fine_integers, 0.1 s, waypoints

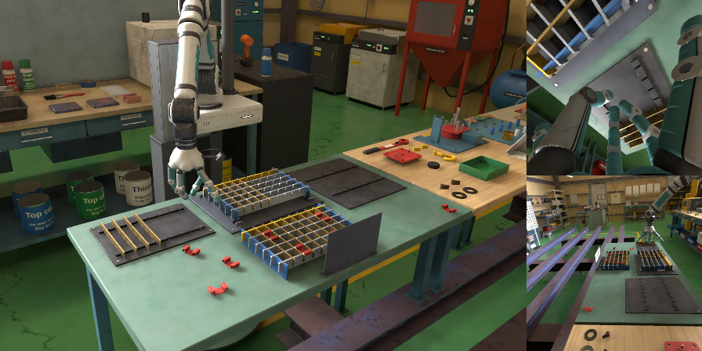R 489 -301 92, 0 0 -100, 1 -100 0, 14, tips 0 -15 147, 112 -37 129, 9 12 146, -9 12 147, -113 -37 129. Base. Camera 1586 -851 703, -73 55 -41, 59 81 3
48910,-30107,9154,31415,94,-14,1431,0,-1536,14711,11243,-3679,12903,912,1198,14647,-896,1209,14665,-11254,-3659,12903,0,0,0

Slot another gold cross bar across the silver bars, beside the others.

48886,-35214,8556,31229,222,-204,1491,0,-1561,14698,11250,-3683,12895,886,1265,14645,-897,1194,14667,-11262,-3662,12894,-29,14,-5
